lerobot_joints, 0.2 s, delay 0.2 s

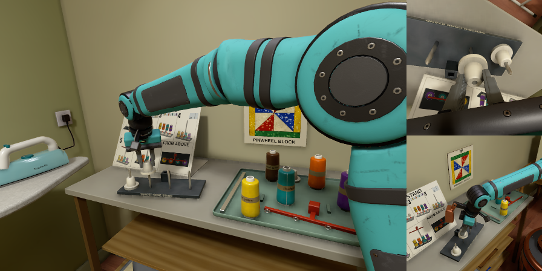R joints -46 12 87 -10 63 31, 634 540 109, 32 10 -94, -31 95 -1, 28. Camera -54 282 379, 96 8 -25, 7 -100 -6
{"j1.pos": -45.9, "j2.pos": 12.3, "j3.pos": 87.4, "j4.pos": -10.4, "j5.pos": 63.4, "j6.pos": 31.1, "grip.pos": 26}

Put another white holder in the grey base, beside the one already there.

{"j1.pos": -45.9, "j2.pos": 12.8, "j3.pos": 91.3, "j4.pos": -10.9, "j5.pos": 59.0, "j6.pos": 32.1, "grip.pos": 19}
